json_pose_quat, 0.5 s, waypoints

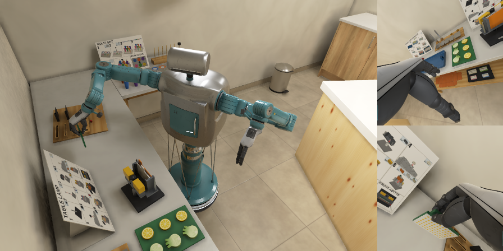R 548 -400 225, 6 -6 -100, 83 -56 8, 3, tips 15 36 124, 24 53 125, 7 55 125. L 310 420 302, 0 0 -100, -100 0 0, 96, tips 15 12 123, 21 -106 124, 4 -106 125. Base. Camera 1105 562 1129, -66 -36 -66, -50 87 3
{"right": {"position": [0.548, -0.400, 0.225], "rotation": [0.040, 0.882, 0.469, 0.010], "gripper": 0.003, "thumb": [0.015, 0.036, 0.124], "index": [0.024, 0.053, 0.125], "middle": [0.007, 0.055, 0.125]}, "left": {"position": [0.310, 0.420, 0.302], "rotation": [0.000, -0.707, 0.707, 0.000], "gripper": 0.096, "thumb": [0.015, 0.012, 0.123], "index": [0.021, -0.106, 0.124], "middle": [0.004, -0.106, 0.125]}, "base": [0.000, 0.000, 0.000]}

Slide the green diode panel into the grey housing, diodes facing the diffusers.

{"right": {"position": [0.561, -0.222, 0.265], "rotation": [0.040, 0.863, 0.503, 0.007], "gripper": 0.000, "thumb": [0.016, 0.051, 0.119], "index": [0.022, 0.045, 0.122], "middle": [0.006, 0.049, 0.122]}, "left": {"position": [0.309, 0.420, 0.302]}}
